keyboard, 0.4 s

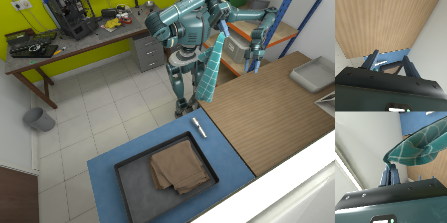R 260 441 720, 37 54 -76, -23 84 48, 3. L 505 725 774, -2 83 -55, 38 -50 -78, 66. Base. Camera 1021, -4 84 54, 100 4 0

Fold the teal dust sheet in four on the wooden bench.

R> x1 B 27 55 0.0
